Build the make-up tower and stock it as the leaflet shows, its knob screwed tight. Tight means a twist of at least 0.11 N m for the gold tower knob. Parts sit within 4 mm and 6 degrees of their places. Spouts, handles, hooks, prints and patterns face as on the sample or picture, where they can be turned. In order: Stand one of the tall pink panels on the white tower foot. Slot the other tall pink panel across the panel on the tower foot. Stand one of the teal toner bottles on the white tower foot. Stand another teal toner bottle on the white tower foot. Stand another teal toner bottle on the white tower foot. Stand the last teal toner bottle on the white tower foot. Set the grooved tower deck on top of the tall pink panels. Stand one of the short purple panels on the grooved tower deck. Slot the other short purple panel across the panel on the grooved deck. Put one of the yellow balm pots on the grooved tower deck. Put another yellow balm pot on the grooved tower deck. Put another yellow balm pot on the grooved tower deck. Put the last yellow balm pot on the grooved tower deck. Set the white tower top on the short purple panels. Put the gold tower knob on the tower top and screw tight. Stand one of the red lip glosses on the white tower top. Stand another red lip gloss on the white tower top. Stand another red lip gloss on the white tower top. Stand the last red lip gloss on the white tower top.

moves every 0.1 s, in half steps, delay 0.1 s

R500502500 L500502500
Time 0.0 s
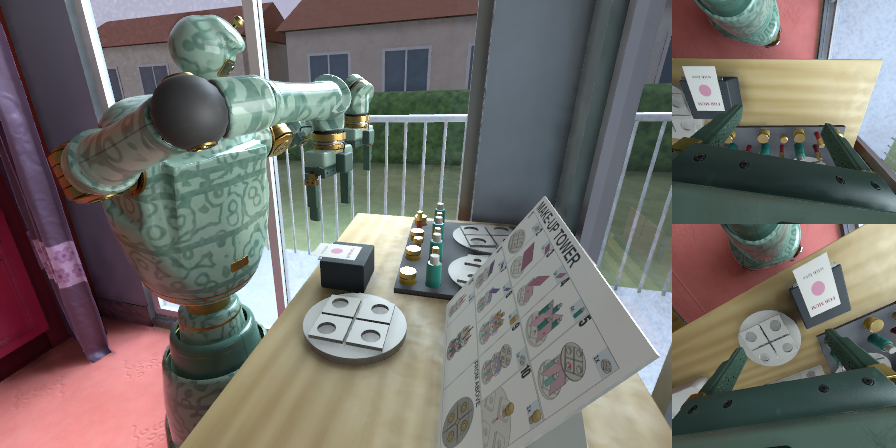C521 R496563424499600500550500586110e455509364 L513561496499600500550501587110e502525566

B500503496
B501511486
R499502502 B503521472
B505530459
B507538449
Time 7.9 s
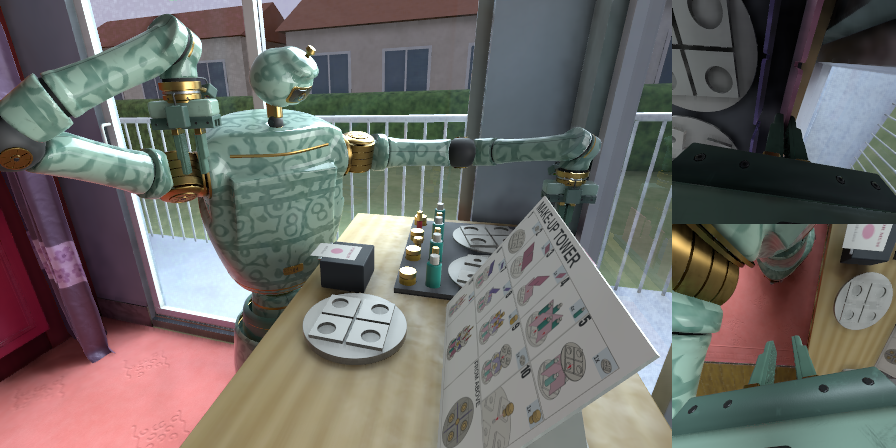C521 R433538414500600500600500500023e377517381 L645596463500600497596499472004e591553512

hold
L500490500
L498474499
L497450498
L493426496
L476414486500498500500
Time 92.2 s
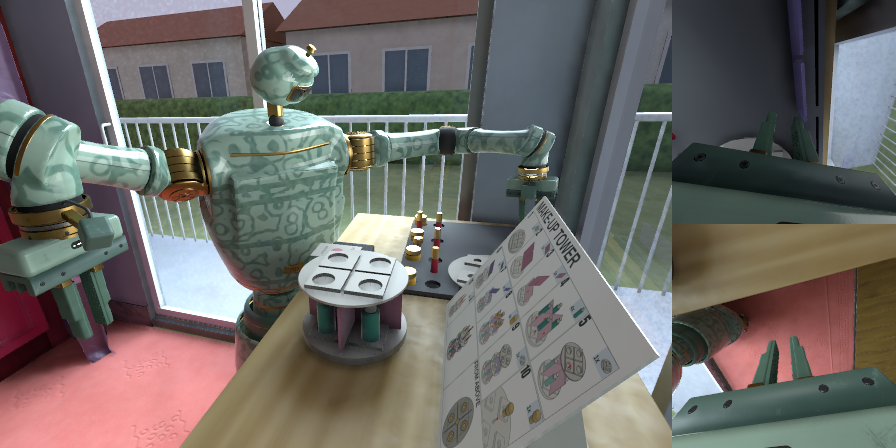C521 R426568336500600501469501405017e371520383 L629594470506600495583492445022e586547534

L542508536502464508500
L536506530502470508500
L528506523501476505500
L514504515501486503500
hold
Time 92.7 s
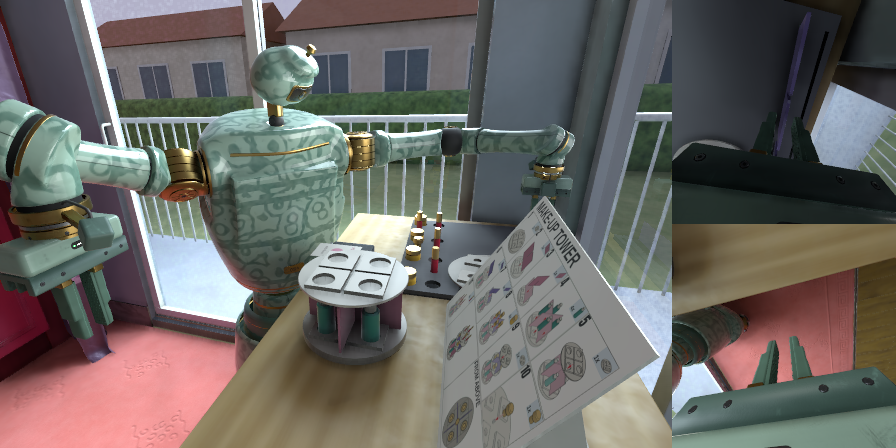C521 R426568336500600501469501405017e371520383 L638595477500600498595500470022e588547531

hold
hold
hold
L500512500
L501524498
L500536500
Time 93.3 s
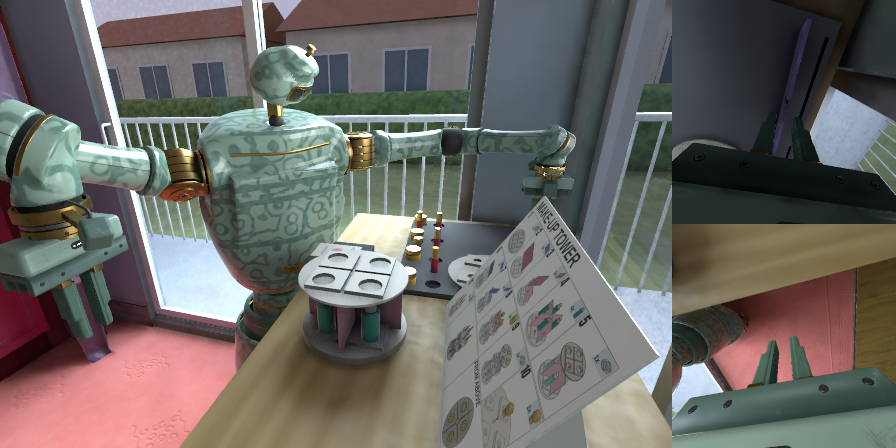C521 R426568336500600501469501405017e371520383 L639597478499600498596500472022e588547531

L498540499
L499536502
L500526500
L500514500
L499506502
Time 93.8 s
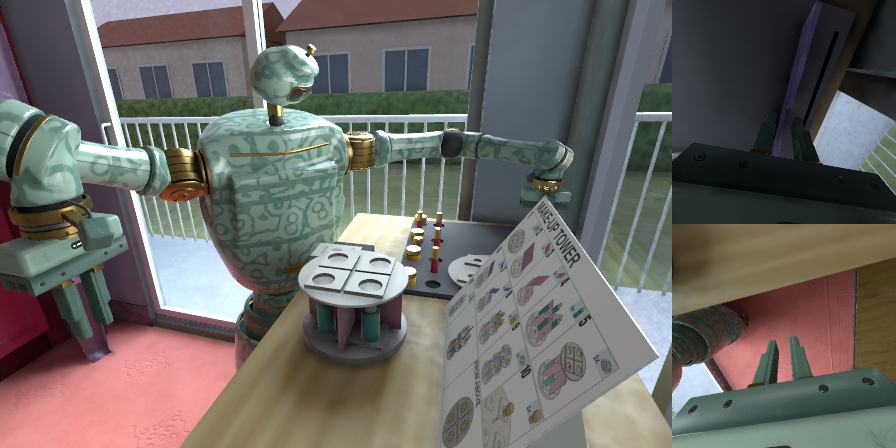C521 R426568336500600501469501405017e371520383 L639605478499600498596500472022e588548531

hold
L499502502500500500478
hold
hold
hold
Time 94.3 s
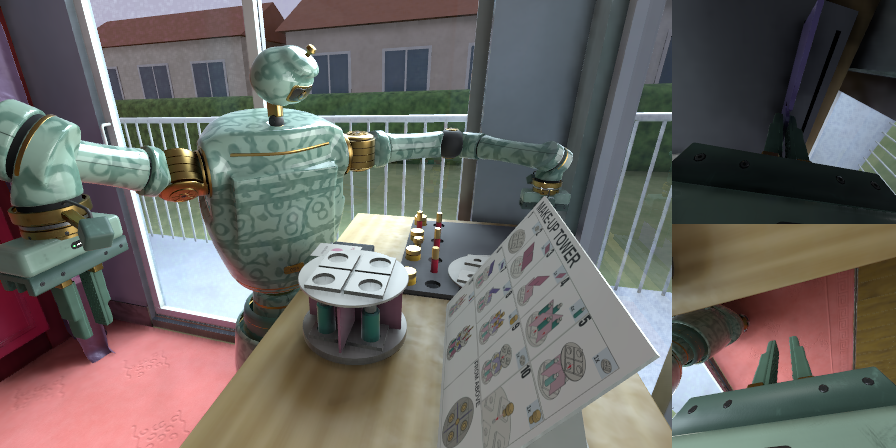C521 R426568336500600501469501405017e371520383 L639606478499600498596500472004e588548531

L500498500
L500488500
L497472498
L481456489
L463448476
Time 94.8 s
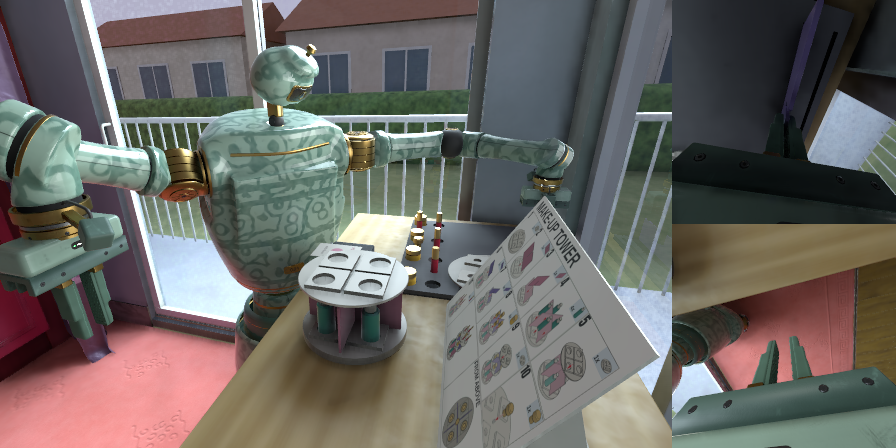C521 R426568336500600501469501405017e371520383 L639602478499600498596500472004e588548531

L440456463
L422470451
L415478447
L412478445
L412478445
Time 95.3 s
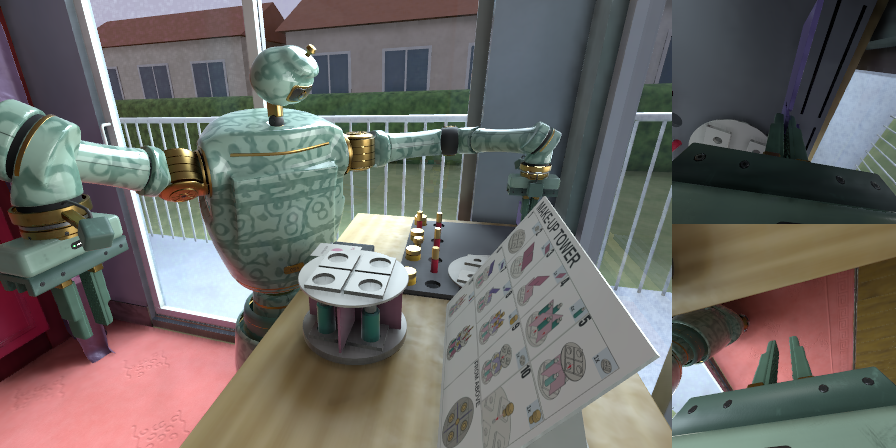C521 R426568336500600501469501405017e371520383 L621591467500600498596500472004e587547532

L412478445e508486474
L415480444499502502500e511482469
L413478443
L412478445
L412478445
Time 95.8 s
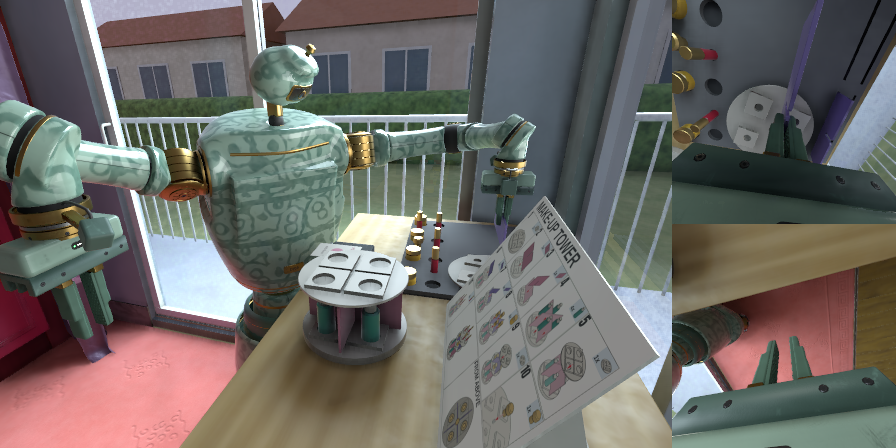C521 R426568336500600501469501405017e371520383 L597585452500600499596500471004e589544524

L414478446
L414478446
L414480446
L414478446
L414478446
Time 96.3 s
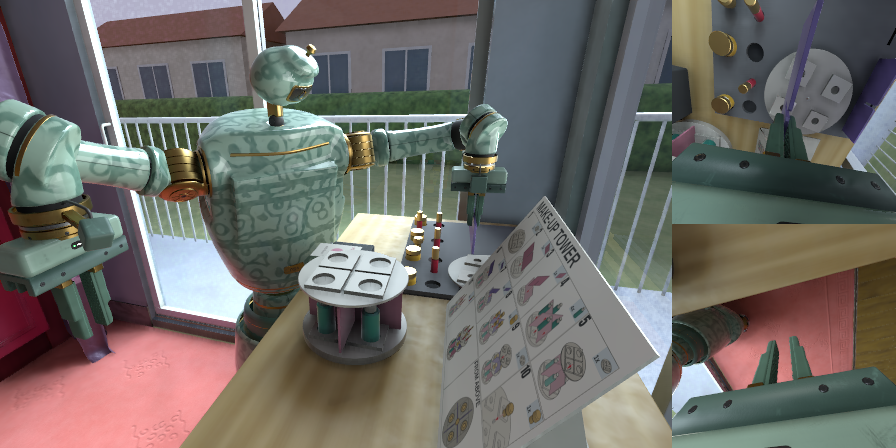C521 R426568336500600501469501405017e371520383 L571578436500600500596500471004e591536503

L414478446
L414478446e479458421
L414478446
L414478446
L416478445
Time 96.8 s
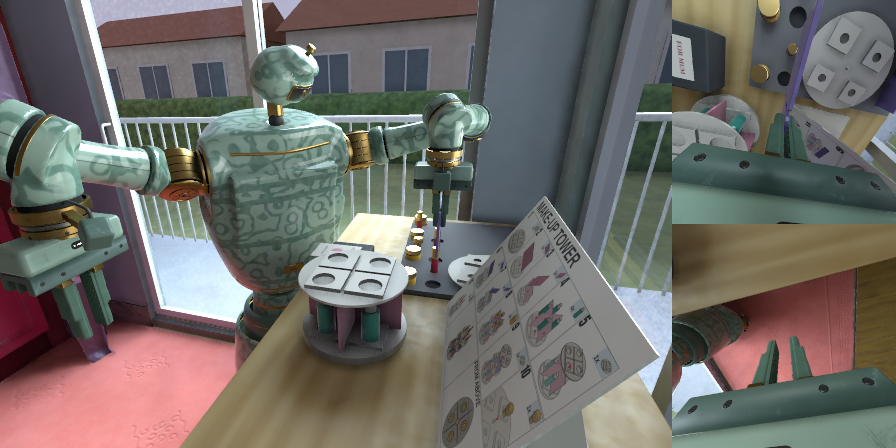C521 R426568336500600501469501405017e371520383 L550572423500600500596500471004e586528485

L416478445
L414478446499502502500
L414478446
L414478446
L414478446
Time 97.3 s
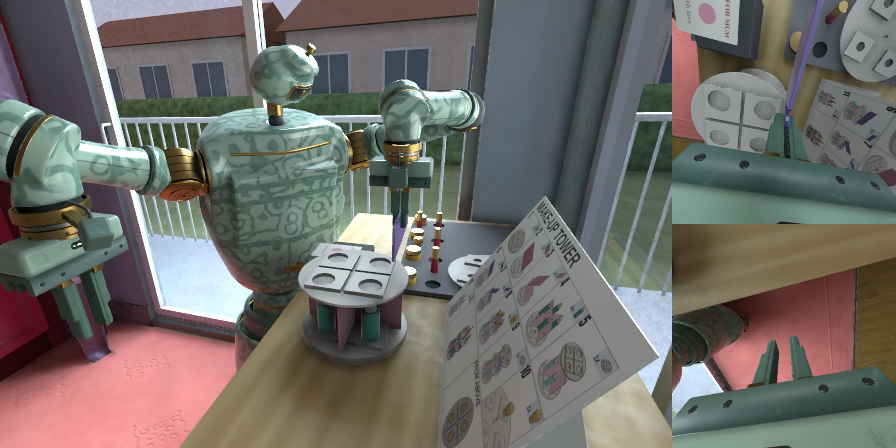C521 R426568336500600501469501405017e371520383 L524565406500600501596500471004e569517459

L418486446
L427514451
L441542462
L466548478
L489538491
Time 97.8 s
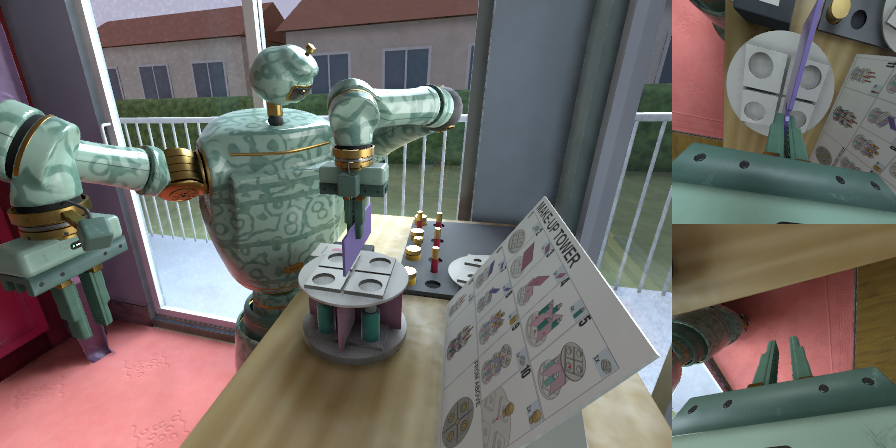C521 R425568336500600501469501405017e371520383 L505566394500600501596500471004e555517447

L498522499
hold
hold
hold
L501508503
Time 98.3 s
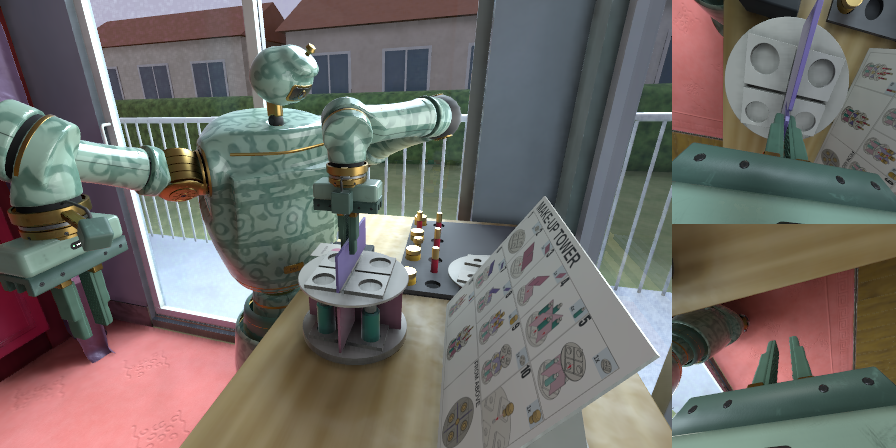C521 R426568336500600501469501405017e371520383 L503571393500600500596501471004e555520445

L500512504
L501514503
L499514502
L499514502
L499514502
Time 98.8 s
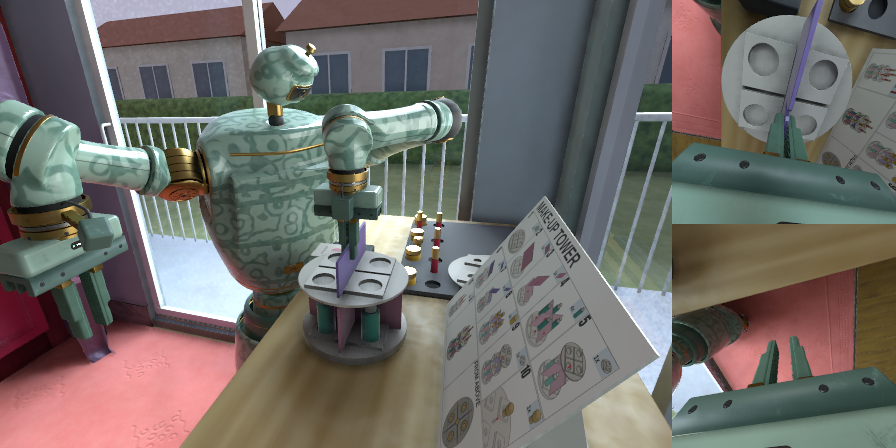C521 R426568336500600501469501405017e371520383 L503574393500600500596501471004e555522445

hold
hold
L500504500500500500513
hold
hold
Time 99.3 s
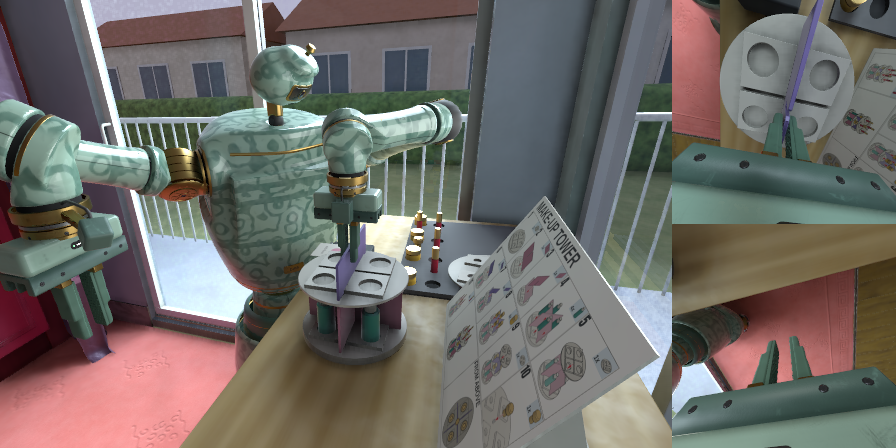C521 R426568336500600501469501405017e371520383 L503576393500600501596500471017e555523444

hold
L499498502
L499486502
L501470503
L505448503
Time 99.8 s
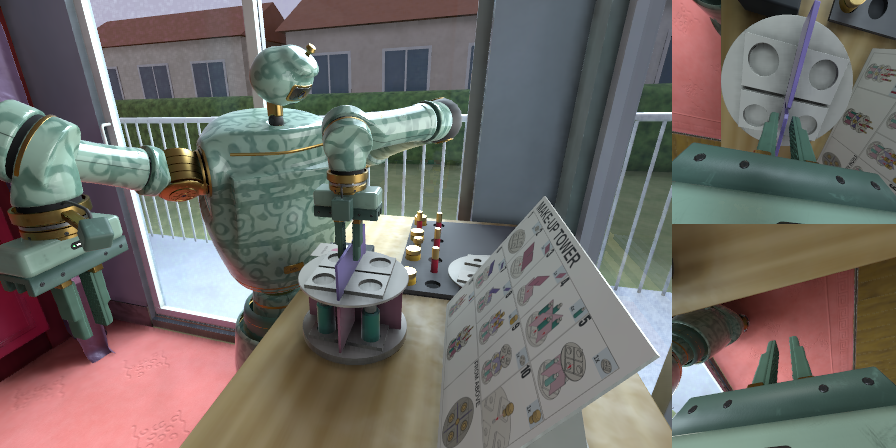C521 R426568336500600501469501405017e371520383 L503573393500600501596501471017e555522445

L513432505500500500506e495464513
L540438514
L569456524
L589484530
L596506534
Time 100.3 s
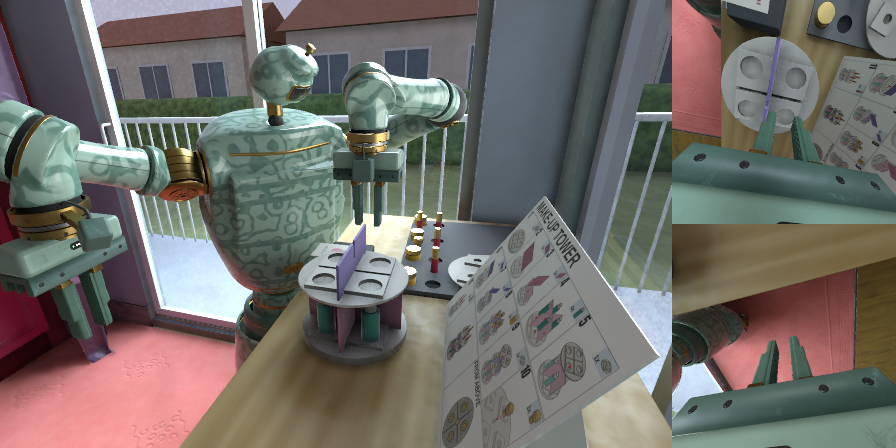C521 R426568336500600501469501405017e371520383 L517559398499600500596501470023e563515454

L597518533
L597518533
L598518534
L598518534
L597518533501498498500
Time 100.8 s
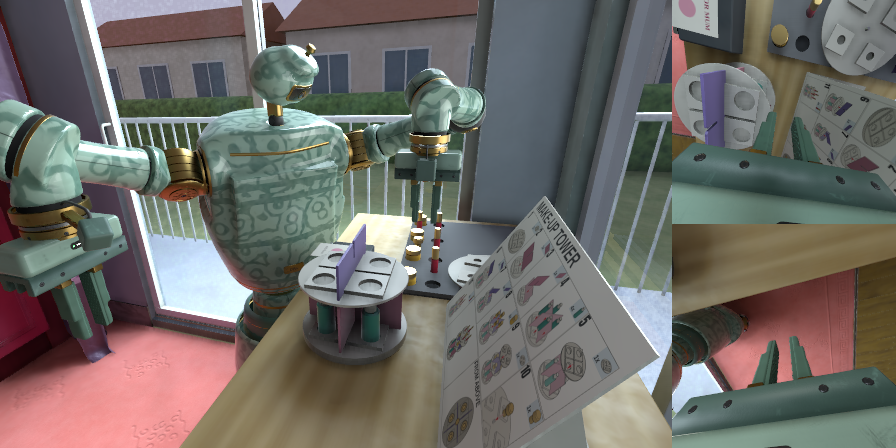C521 R426568336500600501469501405017e371520383 L542562406499600500595501470023e576520467

L597516533
L597516533
L598518534
L598518534e522528545
L597516533e518526540
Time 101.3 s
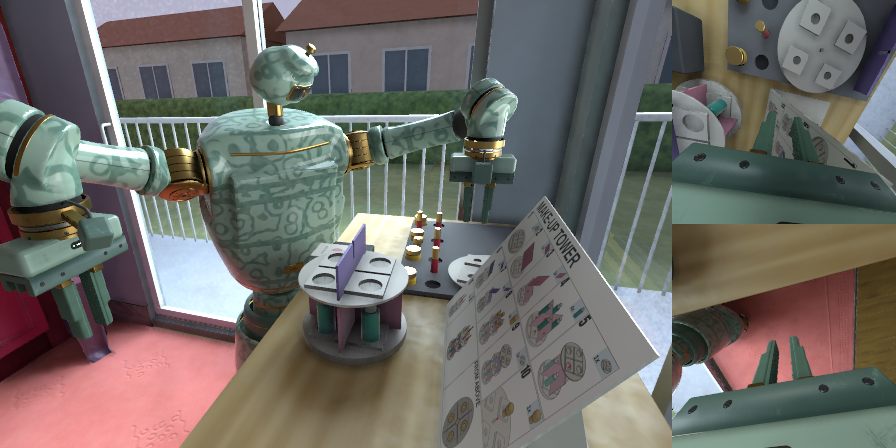C521 R426568336500600501469501405017e371520383 L569567414499600500596501471023e585527482

L597516533e515524538
L597518533
L597516533
L597516533
L595520532
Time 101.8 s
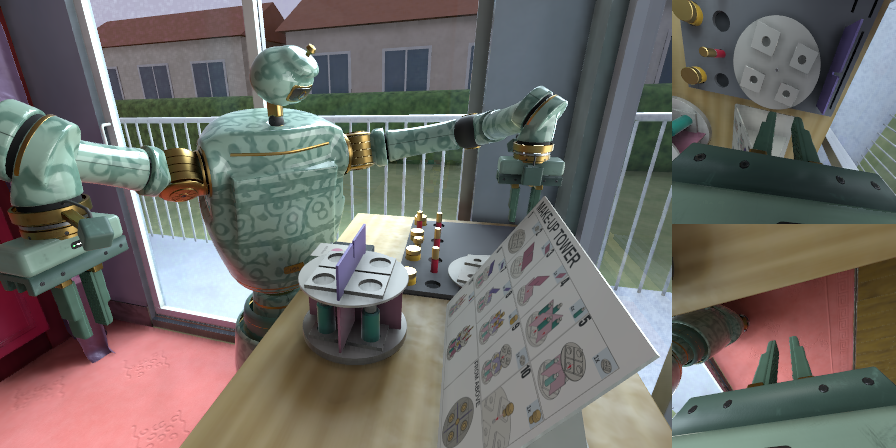C521 R426568336500600501469501405017e371520383 L597571423499600499596501471023e590535493

L593526531
L588542528
L578558524
L556574519
L535582511
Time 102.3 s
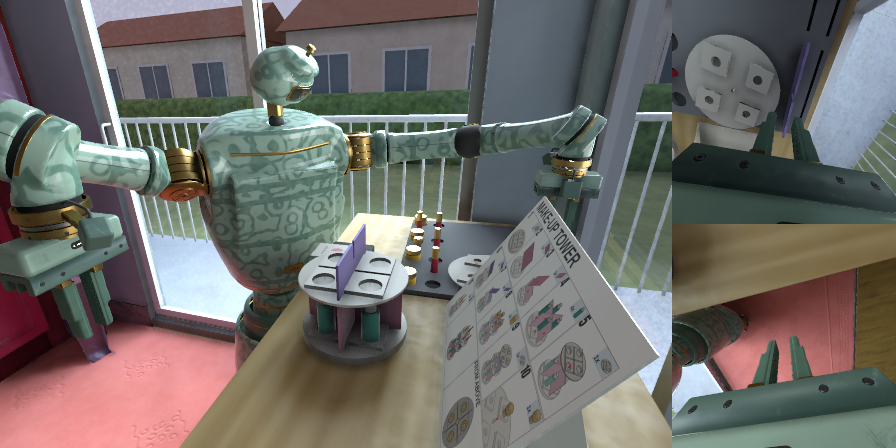C521 R426568336500600501469501405017e371520383 L622584430498600499596501471023e591544495

L516568505
L504546500
L500522500
hold
L500502500
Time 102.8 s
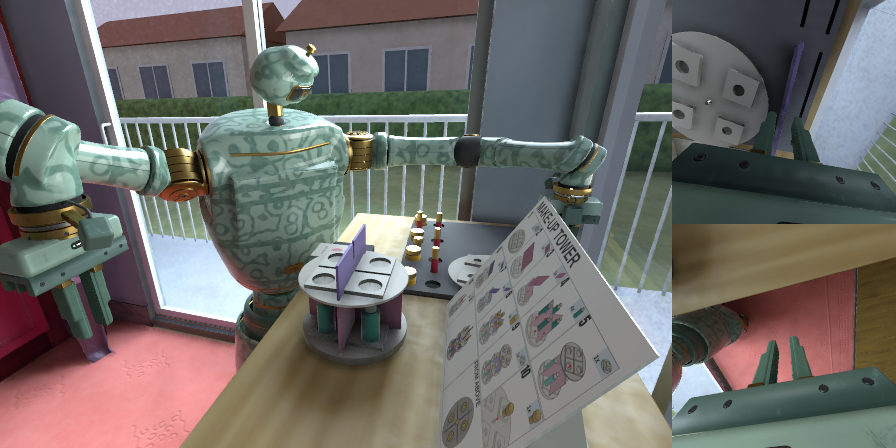C521 R426568336500600501469501405017e371520383 L624595430499600498596500471023e591548496

hold
R501502503500500500506
R514498512506502501500 L499510502500498500500
R528492523513506501500 L499522502
R543486534524510502500 L500536500
R552484542530514504500 L500542500
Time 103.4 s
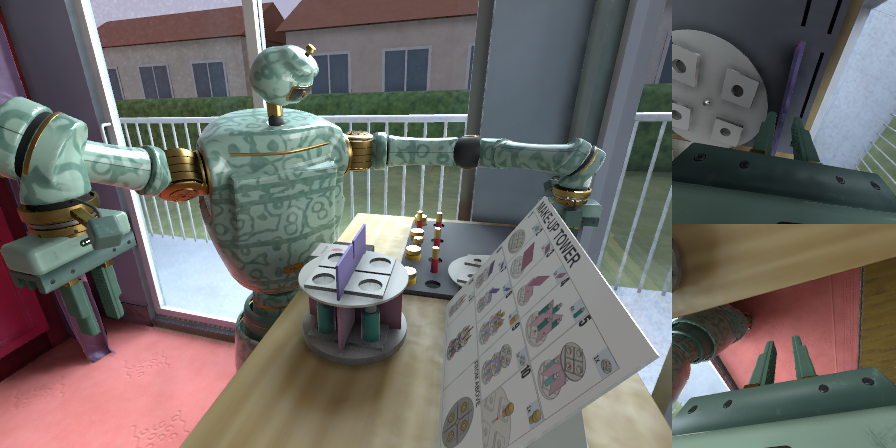C521 R430567339499600508466508406023e377518381 L624598430499600499596500472023e591550496

R556482546535514504500 L500536500
R556480546536514502500 L499526502498500499477
R556482546535514504500 L499514502
R556482546535514504500 L499502502
R557480545533516503500 L500486500
